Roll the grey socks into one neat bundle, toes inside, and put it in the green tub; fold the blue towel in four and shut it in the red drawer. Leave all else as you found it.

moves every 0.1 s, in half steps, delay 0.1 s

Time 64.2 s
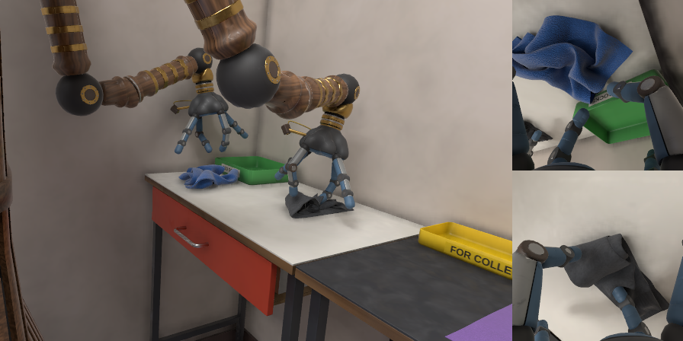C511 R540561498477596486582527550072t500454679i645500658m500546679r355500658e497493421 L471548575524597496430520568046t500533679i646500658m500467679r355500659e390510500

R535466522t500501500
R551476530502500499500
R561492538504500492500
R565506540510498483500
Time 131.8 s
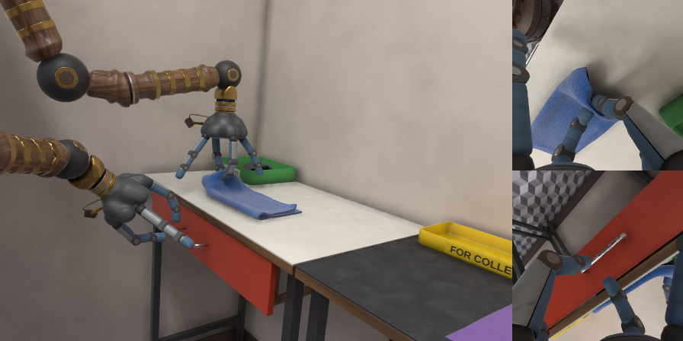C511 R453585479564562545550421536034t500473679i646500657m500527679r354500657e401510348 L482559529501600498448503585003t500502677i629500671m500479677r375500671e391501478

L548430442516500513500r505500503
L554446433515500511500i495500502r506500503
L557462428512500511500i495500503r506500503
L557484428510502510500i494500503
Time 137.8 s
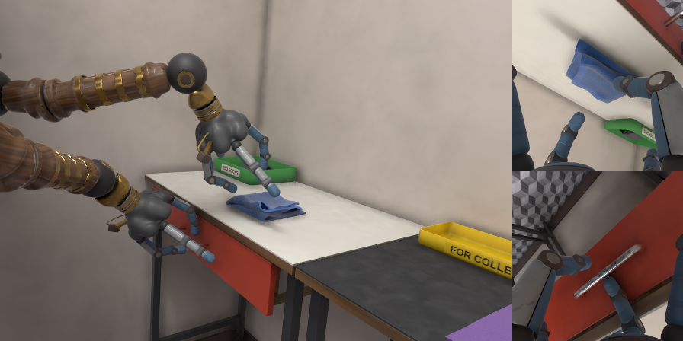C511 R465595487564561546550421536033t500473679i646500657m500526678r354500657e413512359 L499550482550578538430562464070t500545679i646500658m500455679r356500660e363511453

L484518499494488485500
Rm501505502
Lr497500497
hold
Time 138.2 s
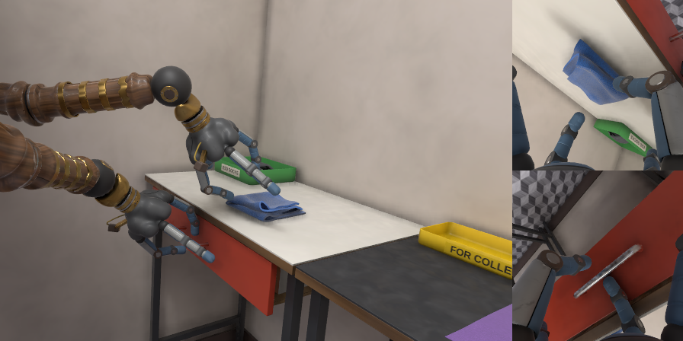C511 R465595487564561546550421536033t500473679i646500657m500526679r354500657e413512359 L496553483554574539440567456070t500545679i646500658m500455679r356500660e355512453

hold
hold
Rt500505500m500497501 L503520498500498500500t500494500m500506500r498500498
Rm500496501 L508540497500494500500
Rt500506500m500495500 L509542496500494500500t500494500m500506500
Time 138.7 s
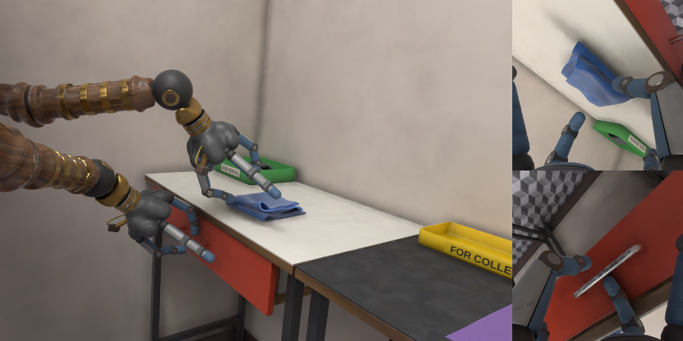C511 R465595487564561546550421536030t500476679i646500657m500525679r354500657e413512359 L497557483554575540440567456065t500542679i646500658m500457679r357500660e355512453

Rt500506500m500494500 L508534497500496500500t500494500m500506500
Rt500506500m500494500 L503528498t500494500m500506500
Rt500506500m500494500 L500522497t500494500m500506500
Rt500506499m500494499 L500512500t500494500m500506500
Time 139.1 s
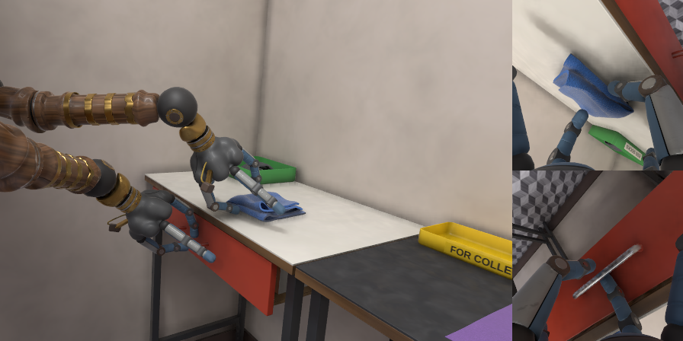C511 R465595487564562546550421536016t500483679i646500657m500519680r354500657e414512359 L499564482552575541441567454050t500534679i646500658m500465679r357500661e358512453

Rt500506499m500494499 L504506502t500494500m500506500
Rt500505500m500494500 L505504504t500495500m500506500
Rt500504500m500495500 L505502504t500495500m500506500
Rt500504500m500495500 L505502504t500495500m500506500
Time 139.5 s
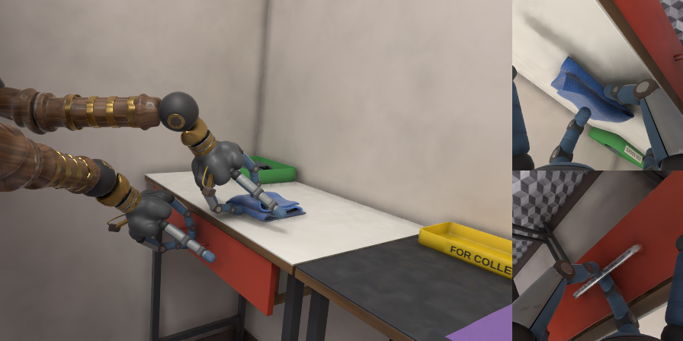C511 R465595487564562546550421536003t500490679i646500657m500512679r354500657e413512359 L500566483553575541441567454036t500527679i646500658m500471679r357500661e358512453

Rt500501500m500498499 L505504504t500495500m500506500
Rt500506496i498500501m500491494r503500502 L502504503t500495500m500506500
Rt500513491i495500504m500480486r507500506 L502504503t500495500m500507499
Rt500521486i492500506m500470478r508500506 L505504504t500495500m500507499
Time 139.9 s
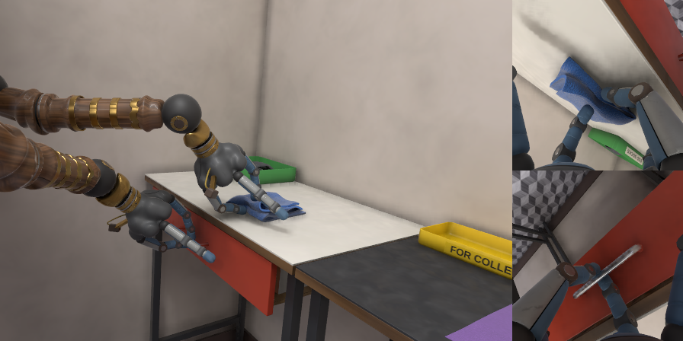C511 R465595487564562546550421536000t500493678i644500659m500508678r356500659e413512359 L501567484553575541441567454023t500521679i646500658m500478680r357500661e360512453

Rt500521486i492500506m500470478r508500506 L505504504t500495500m500506499
Rt500519487i492500506m500473479r508500506 L504502502t500495500m500505500
Ri492500506m500474480r508500505 L504502502t500495500m500505500
Ri492500505r508500505 L503502500t500495500m500506500
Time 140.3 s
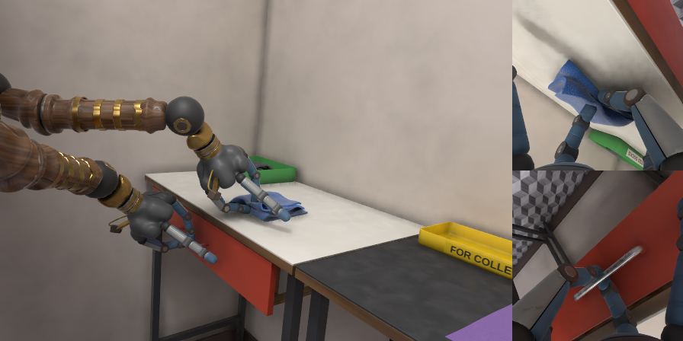C511 R466596488564562545550421536000t500497676i635500666m500504675r365500666e414512360 L503568485553575541441567454010t500514679i646500658m500484679r357500661e361511453

Ri492500505r508500505 L501500502t500495500m500507499
Ri492500505m499475481r508500505 L500500500t500495500m500508499
Ri492500505r507500504 L500496500t500495497m500510495
Ri491500505r508500504 L499480498t500485491i496500504m500524485r500500499
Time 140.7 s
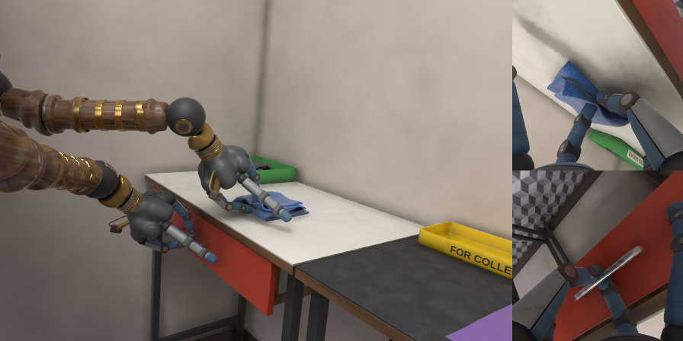C511 R466596488564562545550421536000t500497676i626500672m500504675r375500672e414512360 L503568485553575541441567454006t500511680i646500658m500485682r357500661e362511453

Ri492500504r507500504 L499460498t500476485i493500506m500536475r504500503
L499442498497500502500t500474483i492500506m500539472r507500505
Ri496500502r504500502 L499432498493500505500i492500506r506500505
L500426500493500507500i492500506r504500503
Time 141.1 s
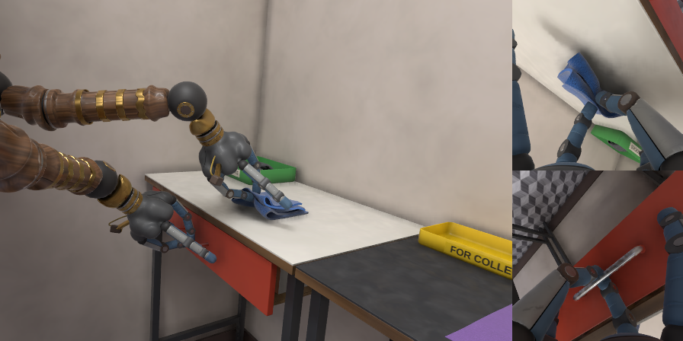C511 R466596488564562545550421536000t500497676i617500676m500504675r382500676e414512360 L503559486552576540441565453003t500509679i638500664m500487681r367500668e362511453

L500424500493500507500i492500505
L500422500491500509500i492500505r502500501
L499428498493500507500i492500505
L499456498496500505500i492500505
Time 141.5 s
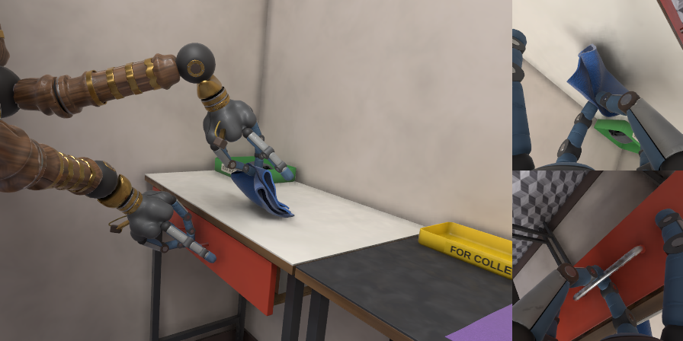C511 R466596488564562545550421536000t500497676i615500677m500504675r385500677e414512360 L503543486548581534437559449002t500509679i629500670m500487681r370500670e367511454

L499484498i491500505r504500502
L499496498500500500500r505500503
Li496500502r506500503
Li496500501r505500503
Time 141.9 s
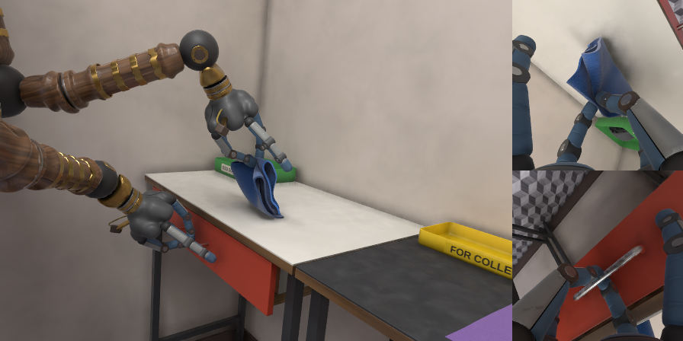C511 R466596488564562545550421536000t500497676i615500677m500504675r385500677e414512360 L503539485547582533436557449002t500510679i620500675m500487681r374500673e370510454

Li497500501r504500502
Li497500501r504500502
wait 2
Lr502500501
Lr502500501
hold
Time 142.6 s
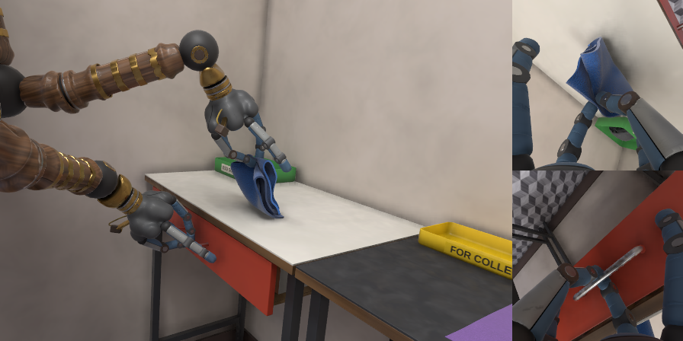C511 R466596488564562545550421536000t500497676i615500677m500504675r385500677e414512360 L503539486547582533436557449002t500510679i616500677m500487681r382500676e370510454

hold
Lr501500500
Re505498497
R488492494 Lr501500500
R479492488 Lr502500500
R464492476 L498498497
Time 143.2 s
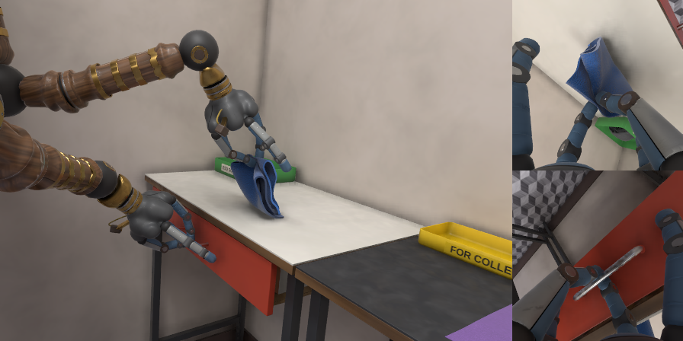C511 R465596488564562545550421536000t500497676i615500677m500504676r385500677e415512360 L503539486547582533436557449002t500510679i616500677m500487681r383500677e370510454

R440492459m500473479
R421492446
R414492440
R416492442
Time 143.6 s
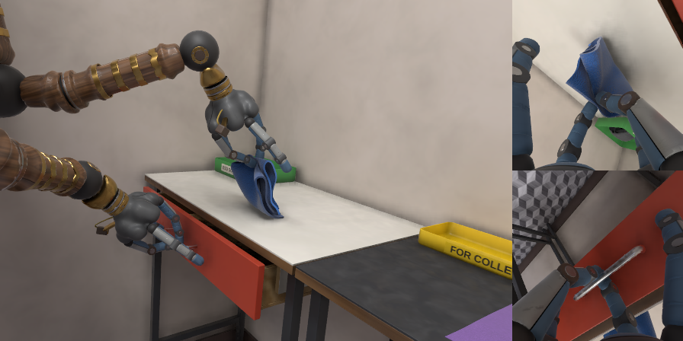C511 R457596482564562545550421536000t500497676i615500677m500505676r385500677e409511353 L503539486547582533436557449002t500510679i616500677m500487681r385500677e370510454

R418492442
R418492442
R418492442
R418494442
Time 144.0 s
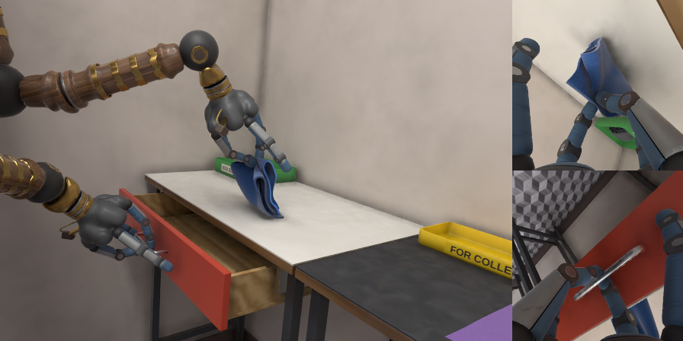C511 R442596471564562545550421536000t500496676i615500677m501505676r384500677e401509344 L503539485547582533436557449002t500510679i616500677m500487681r385500677e370510454

R417492441
R418492442e492492457
R422492444e515498463
R430492449e525498470
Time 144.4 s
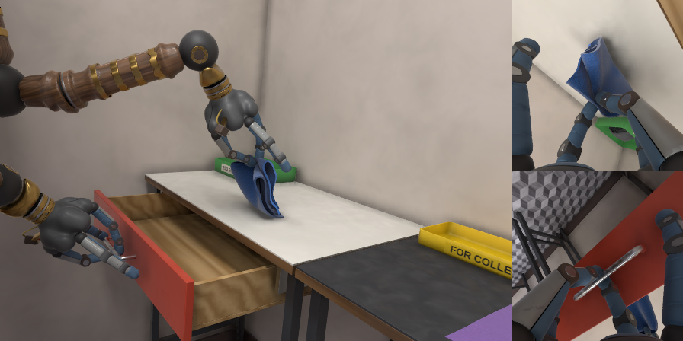C511 R427596460564562545550421536000t500496676i615500677m501504676r384500677e397508335 L503539485547582533436557449002t500510679i616500677m500487681r385500677e370510454

R439492455e524498478
R449494462e519500485
R467492474
hold
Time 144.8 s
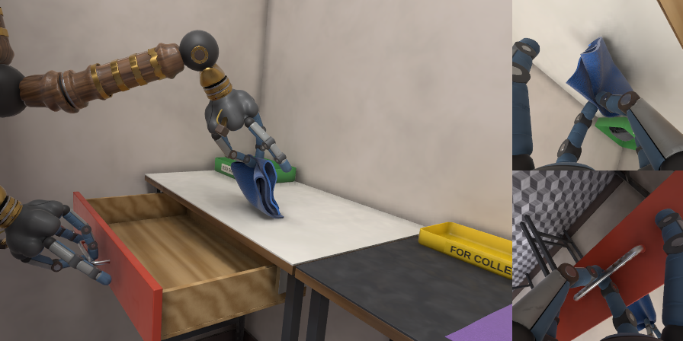C511 R416596453564562546550421536000t500497676i615500677m501505676r384500677e402508332 L503539485547582533436557449002t500510679i616500677m500487681r385500677e370510454

hold
hold
L462494487500502503500
L424490475498502504500
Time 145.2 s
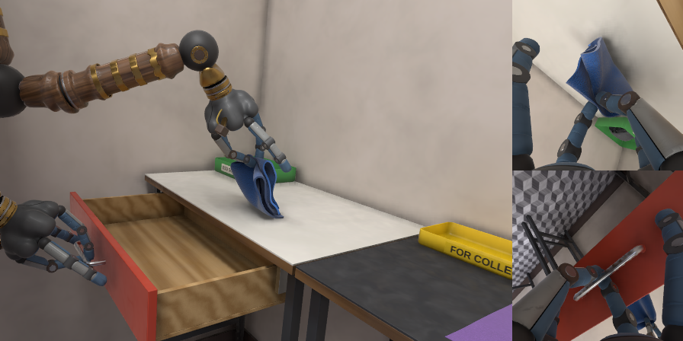C511 R415596452564562545550421536000t500496676i615500677m501504676r384500677e402508332 L502539485546582533436557449002t500510679i616500677m500487681r385500677e370510454

L411490470499504506500
L413494470499504506500
L422508472499502506500
L432524472499502508500
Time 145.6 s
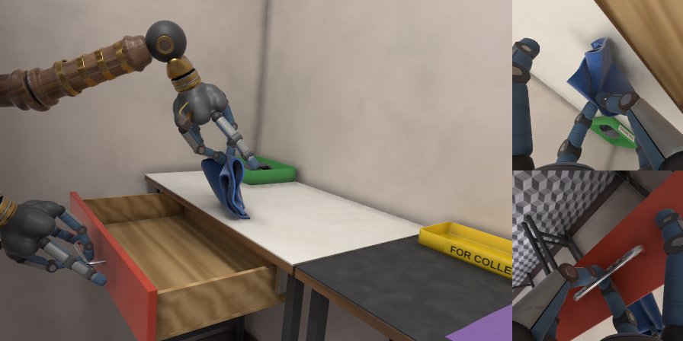C511 R415596452564562545550421536000t500496676i615500677m501504676r384500677e402508332 L483538479544584531432554450002t500510680i616500677m500487681r385500677e355512453

L446546472497502509500
L457562474494500509500
L468570478494500509500e473498507
L479574483496500508500
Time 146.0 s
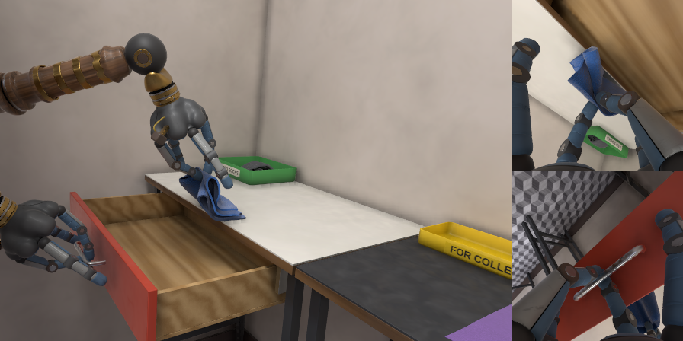C511 R415596452564562545550421536000t500496676i615500677m501504676r384500677e402508332 L472550474539588528429548449002t500510680i616500677m500488681r385500677e344512452

L486572488496500505500
L490570492496500505500
L489564491495500506500
L484558487495500506500
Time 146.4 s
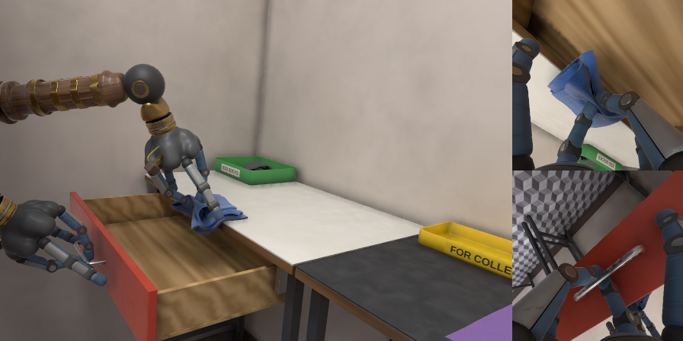C511 R415596452564562545550421536000t500496676i615500677m501504676r384500677e402508332 L469566472535590525427543447002t500510680i616500677m500488680r385500677e341512453

L477550482493500507500
L472544478494500509500
L470542477492500510500
L470542477492500510500
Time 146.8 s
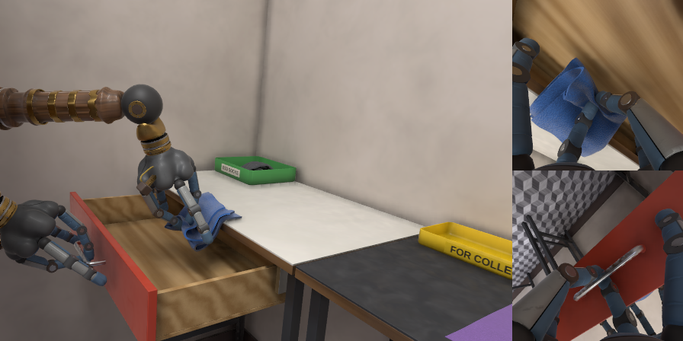C511 R415596452564562545550421536000t500496676i615500677m501504676r384500677e402508332 L464578468529593521424536445002t500510680i616500677m500488680r385500677e340511453

L470542477492500510500
L468540476492500510500
L468540476492500510500
L470540477492502510500
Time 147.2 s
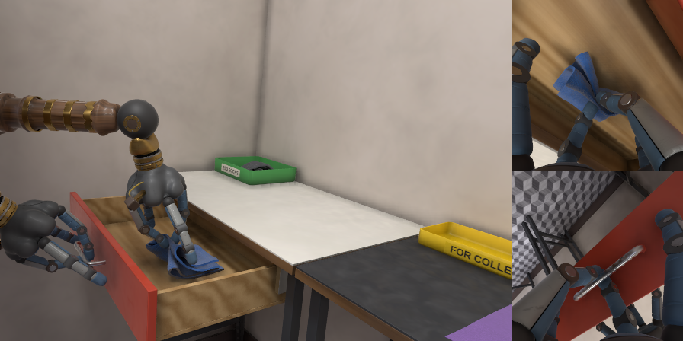C511 R415596452564562545550421536000t500496676i615500677m501504676r384500677e402508332 L457588463522596515422527443002t500510680i616500677m500488680r385500677e338511452

L470540477492502510500
L471538479492500510500
L481522487
L493506493
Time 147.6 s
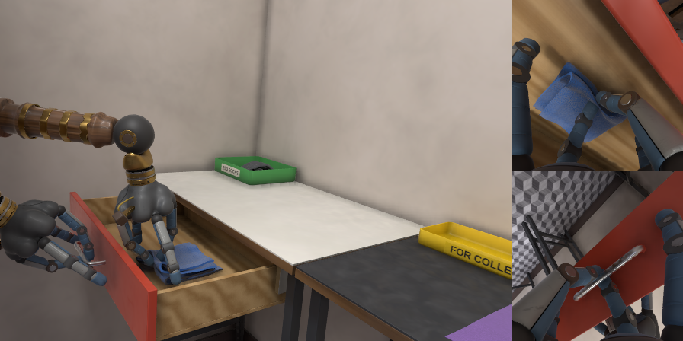C511 R415596452564562545550421536000t500496676i615500677m501504676r384500677e402508332 L451597459515598510420518443002t500510680i616500677m500489680r385500677e338511452

hold
hold
L500494497m500536474r499500500
L500490497t500484488i508500496m500525482r492500497
Lt500503495i520500489m500502493r480500489
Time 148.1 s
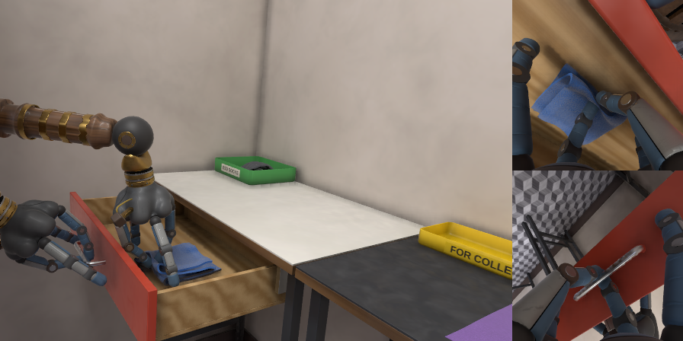C511 R415596452564562545550421536000t500496676i615500677m501504676r384500677e402508332 L451596458515598510420518443002t500510680i616500677m500489680r385500677e337511452

L499494498t500516500i522500487m500485498r477500486
L499474498t500517500i520500487m500482500r480500487
L500450500t500516501i514500489m501481502r487500490
L508434504503506500500t500505500m500492502r492500494
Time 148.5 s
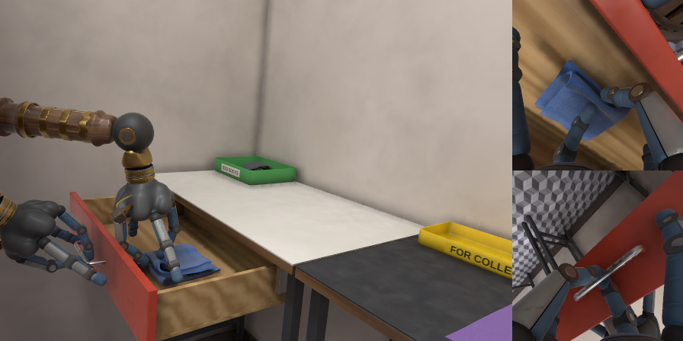C511 R415596452564562545550421536000t500496676i615500677m501504676r384500677e402508332 L451594458515598510420518443025t500524679i638500664m500479677r362500664e337511452

L515426511506510498500m500498501
L524418520507514495500t500498500i504500496
L529416531509518496500m500502500
L528422547509524499500m500501500
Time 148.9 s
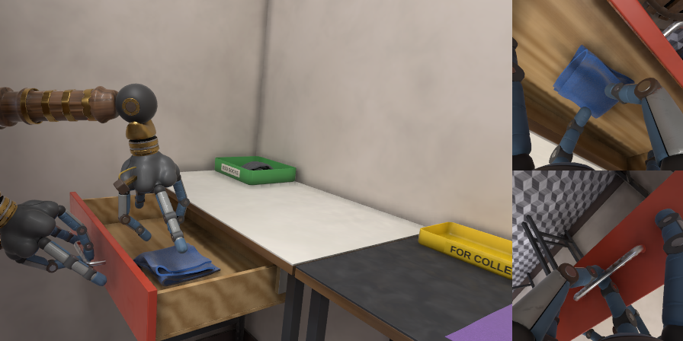C511 R415596452564562545550421536000t500496676i615500677m501504676r384500677e402508332 L454578461517598512416521449038t500529679i643500661m500471679r354500658e338511452

L525434563508528501500
L522444577508532504500
L518452585508532504500
L514454590508532504500
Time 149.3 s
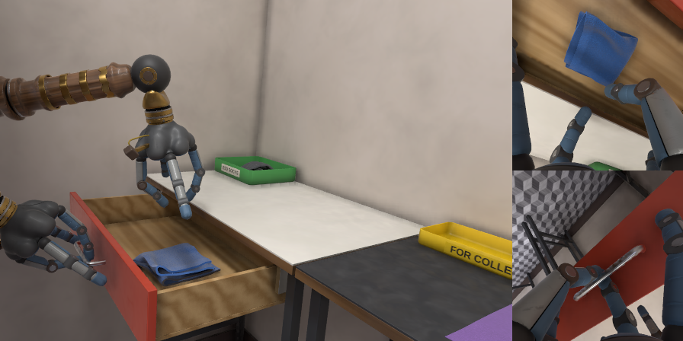C511 R415596452564562545550421536000t500496676i615500677m501504676r384500677e402508332 L460563475520597513408523470037t500528679i643500660m500472679r354500658e344512453

L514454590508534504500
L515452592508534504500
L515454592509532506500
L517454591509532506500
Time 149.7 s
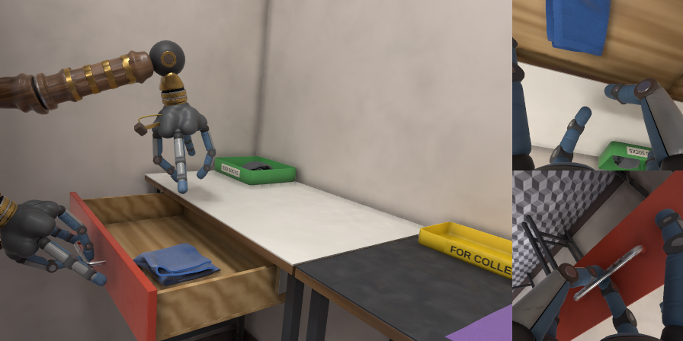C511 R415596452564562545550421536000t500496676i615500677m501504676r384500677e402508332 L463553496520597513402521496037t500528679i643500660m500472679r354500658e354512455

L514456583508530504500
L507472549507518503500
hold
L498498497502500499500
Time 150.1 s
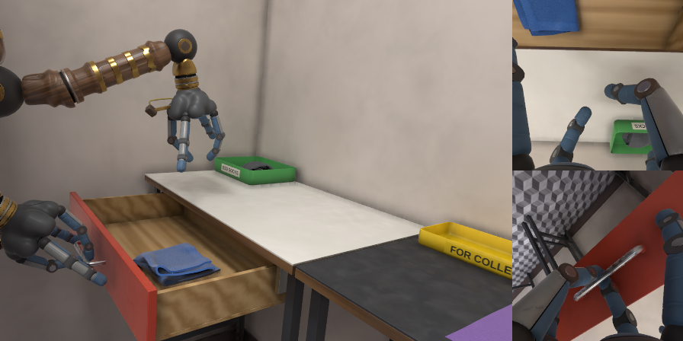C511 R415596452564562545550421536000t500496676i615500677m501504676r384500677e402508332 L466545513520597513403517517037t500528679i643500660m500472679r354500658e365511459

hold
hold
hold
hold
L499496496
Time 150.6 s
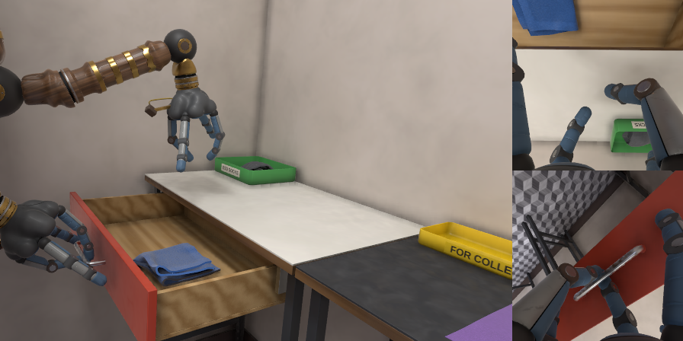C511 R415596452564562545550421536000t500496676i615500677m501504676r384500677e402508332 L466545513520597514403518517037t500528679i643500660m500472679r354500658e364511459

L501496494
hold
hold
hold
R508492504
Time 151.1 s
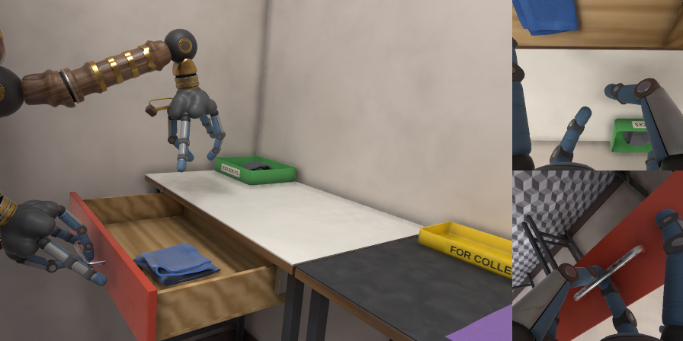C511 R415596452564562545550421536000t500496676i615500677m501504676r384500677e402508332 L467545513520597514403518517037t500528679i643500660m500472679r354500658e365511459

R530492518
R548494534
R564496546t500522485
R581496556
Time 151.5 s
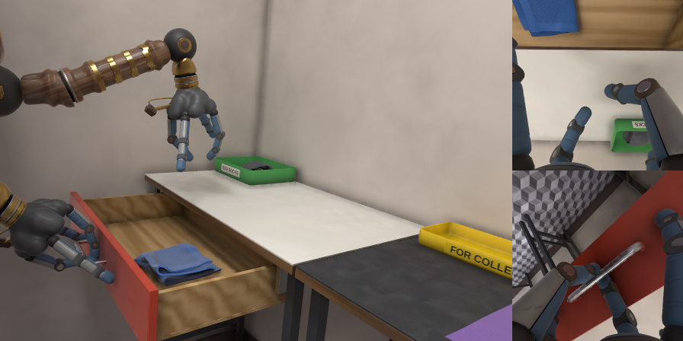C511 R419596455564562545550421536000t500491679i615500677m502502675r384499677e403508333 L466544512520597514403518517037t500528679i643500660m500472679r354500658e365511459

R583496559
R584496561
R583496559
R580496559
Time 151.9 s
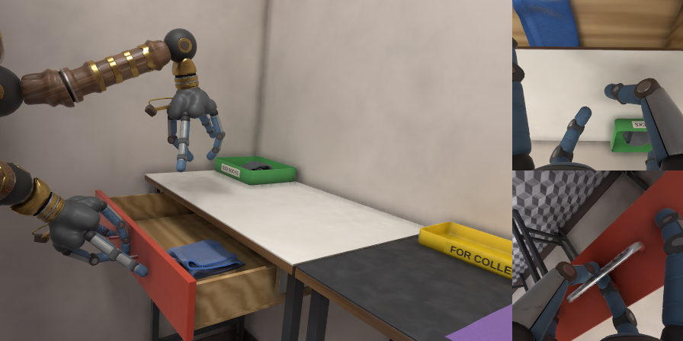C511 R434596465564561545550421536000t500490680i616500677m502502675r384499677e406510340 L467544512520597514403518517037t500528679i643500660m500472679r354500658e365511459

R580496559
R580496559
R577496558
R571496553
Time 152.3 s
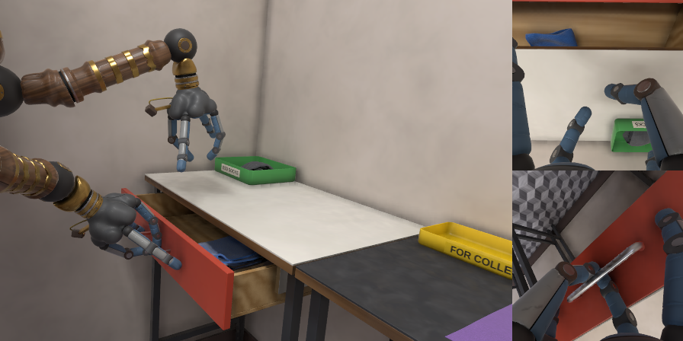C511 R450596476565561545550421536000t500490680i616500677m502502675r384499677e411511349 L467544512520597514403518517037t500528679i643500660m500472679r354500658e365511459

R561496545
R548496537
R539496531
R537496528
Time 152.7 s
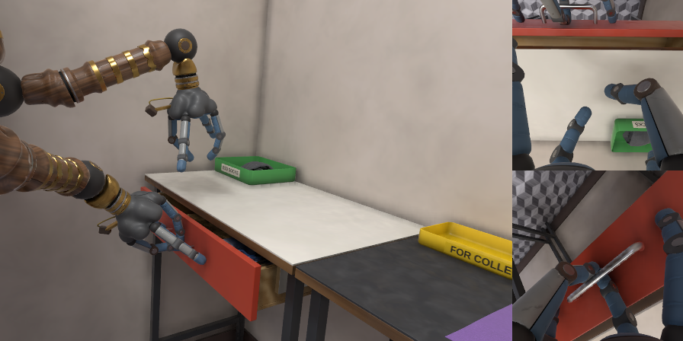C511 R461596484565561546550421536000t500490680i616500677m502502675r384499676e415512356 L467544512520597514403518517037t500528679i643500660m500472679r354500658e365511459

R537496528
R535496529
R533496526
R523496518
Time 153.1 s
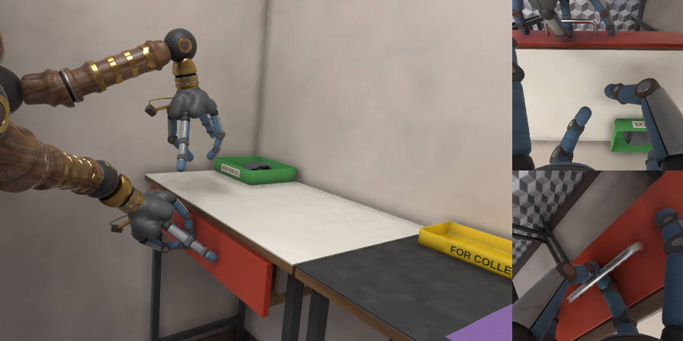C511 R467596488565561546550421536000t500490680i616500677m502502675r384499676e418512361 L467544512520597514403518517037t500528679i643500660m500472679r354500658e365511459

R514496512
hold
hold
R503496505m498477481
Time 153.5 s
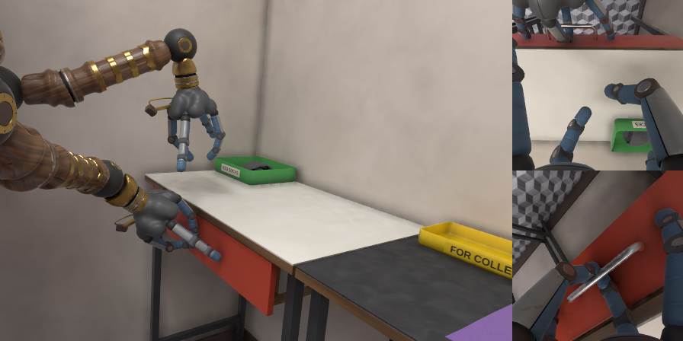C511 R468596489565561546550421536000t500490680i616500677m502501675r384499676e418512362 L467544512520597514403518517037t500528679i643500660m500472679r354500658e365511459

R496496501t500515489i505500497m498487489r495501498
R489496495t500497496i520500488m498508499r483501491
R486496490t500487500i522500487m498521503r477500487
Rt500484501i518500489m498523505r484500490
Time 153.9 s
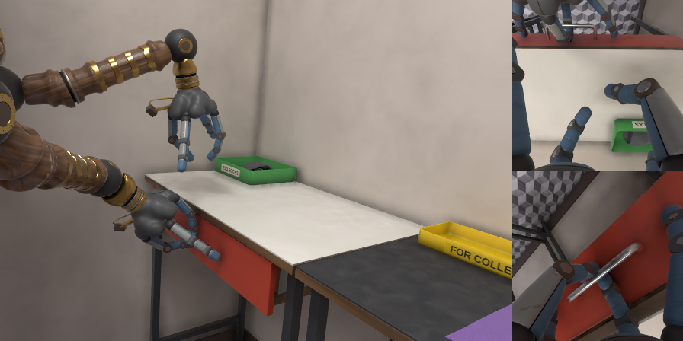C511 R467595489564561546550421536000t500489677i626500671m502505674r374500672e418512361 L467545513520597514403518517037t500528679i643500660m500472679r354500658e365511459

R494496495t500486502i513500490r486500489
R490488492i510500492m499515504r491500492
R481478487t500498500m499514504
R472470478m499511503
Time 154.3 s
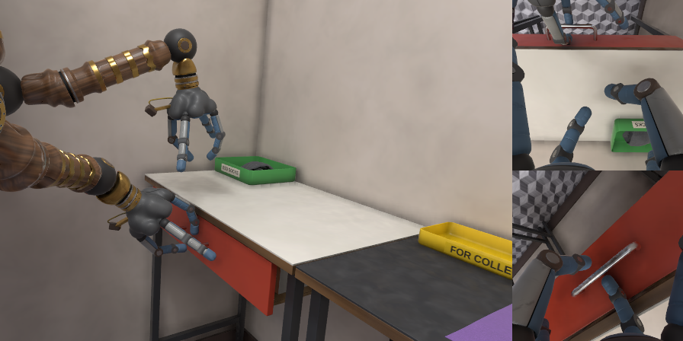C511 R464594487564562546550421536032t500473679i645500659m500525678r356500659e416512359 L467544512520597514403518517037t500528679i643500660m500472679r354500658e364511459

R466466472m500501501
R458462468m500497499
R454456466
R452452466
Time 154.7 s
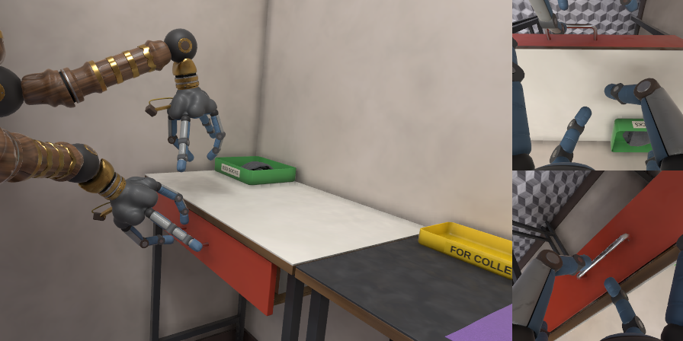C511 R456586481564562546550421536036t500473679i646500657m500529679r355500658e412511351 L467544512520597514403518517037t500528679i643500660m500472679r354500658e365511459

R453456467
R470472477
hold
R500498500
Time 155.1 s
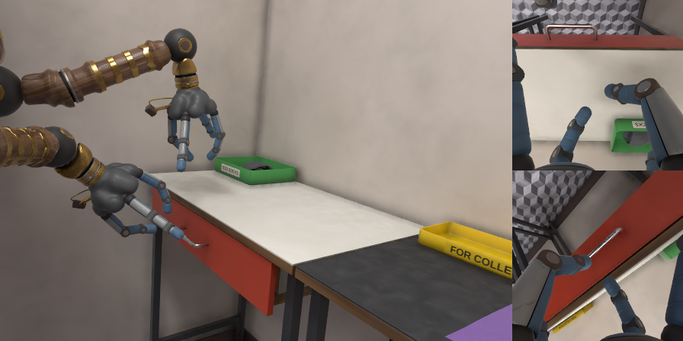C511 R448578475564562546550421536035t500473679i646500657m500528679r354500658e407510342 L467544512520597514403518517037t500528679i643500660m500472679r354500658e365511459

hold
hold
hold
hold
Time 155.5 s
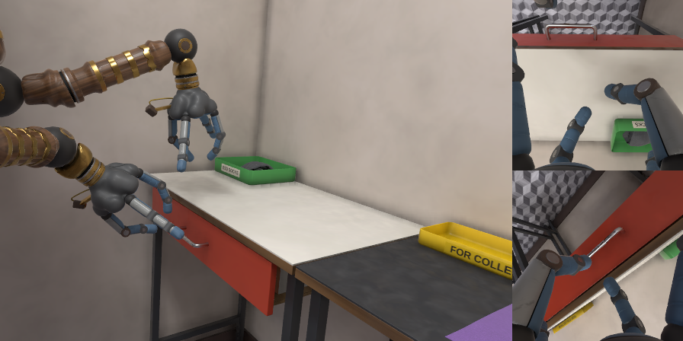C511 R448578476564562546550421536035t500473679i646500657m500528679r354500658e407510342 L467544513520597514403518517037t500528679i643500660m500472679r354500658e365511459

hold
hold
hold
hold
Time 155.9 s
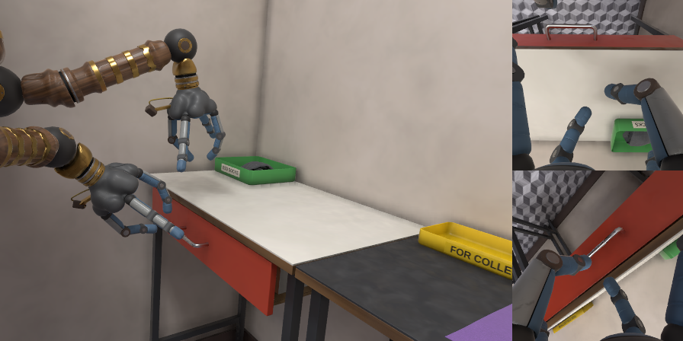C511 R448578476564562546550421536035t500473679i646500657m500528679r354500658e407510342 L467544512520597514403518517037t500528679i643500660m500472679r354500658e365511459

hold
hold
hold
hold
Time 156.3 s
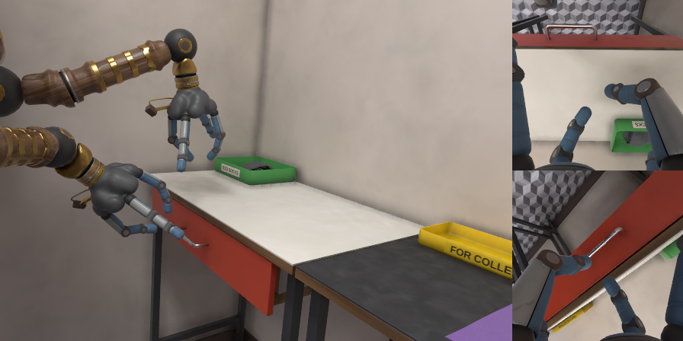C511 R448578476564562546550421536035t500473679i646500657m500528679r354500658e407510342 L467544513520597514403518517037t500528679i643500660m500472679r354500658e365511459

done
